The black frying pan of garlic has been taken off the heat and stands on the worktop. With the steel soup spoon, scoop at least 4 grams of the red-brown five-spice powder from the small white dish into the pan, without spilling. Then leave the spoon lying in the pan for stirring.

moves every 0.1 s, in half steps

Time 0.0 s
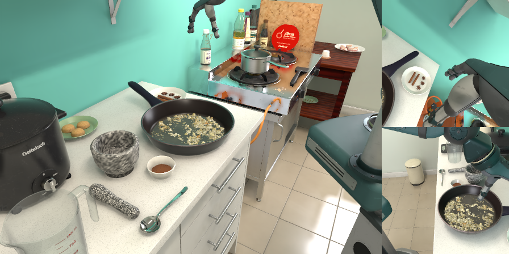C531 R513556502499600499427500569096t515488623i524605624m506606625e602491426

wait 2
Ri501500500
Ri502500500m501500500
Rm502500500
Rm502500500
hold
Ri501500500
hold
Rt500501500i500499500m500499500
R499506484500498500500t500511501i500485501m500488500
R495516458500494500500t500513501i500485501
R494526431502490501500t500514501i500488500m500488500
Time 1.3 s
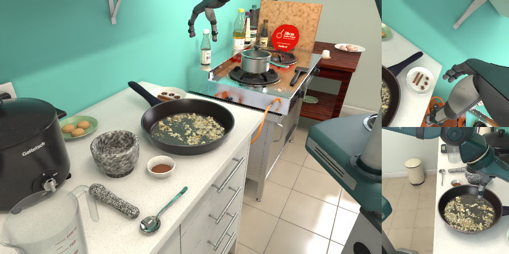C531 R512558495499600499425500566079t515499624i524591625m506595625e602490424

R495534412501488503500t500513500i500489500m500488500
R497538402499486502500t500513500i500488500m500488500
R498540400500484500500t500512500i500488500m500488500
R503540400499484502500t500511500i500488500m500488500
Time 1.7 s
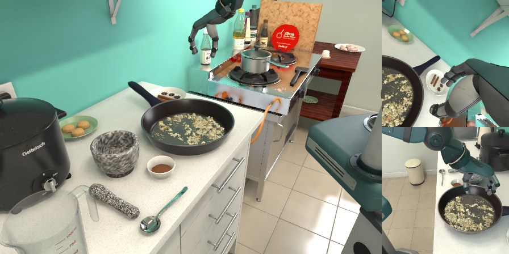C531 R512567475498600500418498557049t515515625i524577625m506580625e607487415

R507540400499486502500t500510500i500488500m500488500
R511542399499486502500t500509500i500488500m500488500
R513542400499484502500t500509500i500494500m500489500
R518542400499484502500t500508500i500496500m500494500
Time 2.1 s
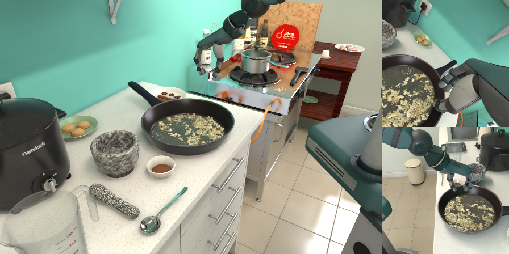C531 R515576454496600500412496547024t515526625i524565626m506566626e613484408

R524544401499484502500t500504500m500496500
R524544401497484501500i500498500
R523542403498482499500t500506498i500496499m500496499
R518542400499480502500t500502500i500500499m500499500
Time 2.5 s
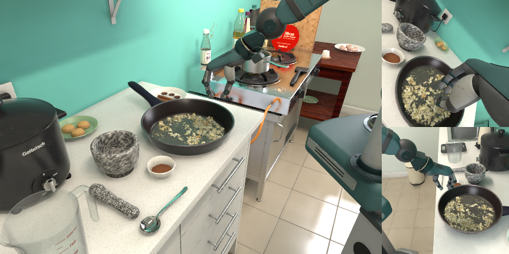C531 R520586433495600499407496535015t515531624i524561625m506562625e619483403

R512542398499478502500i500501500
R500536396499478502500
R487530395496476503500m500501500
R469522395496476503500
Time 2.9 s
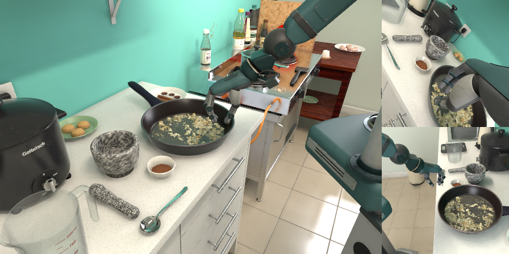C531 R519594409493600498402494516017t515531625i524563625m506563625e615483401

R454514399497476501500
R444506401497478501500
R439498403496480503500
R437496402496480503500
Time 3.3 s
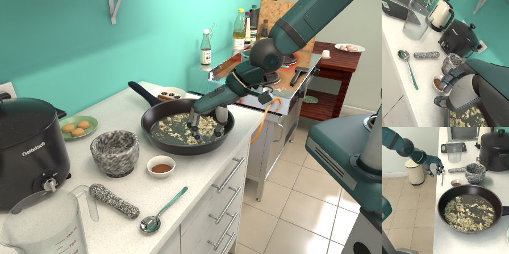C531 R508594391493600496400493503017t515531625i524563625m506563625e608485399

R442496402496482503500
R452496409496484503500
R463496423498486504500
R476496447499490502500
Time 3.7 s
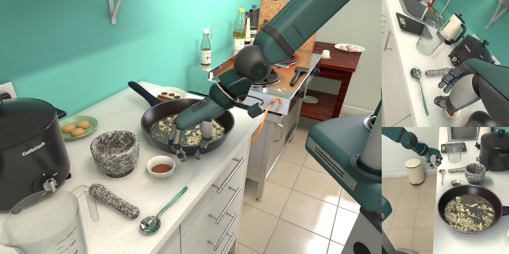C531 R498594374493600494401492491017t515531625i524563625m506563625e599488395

R489498475
hold
hold
hold
hold
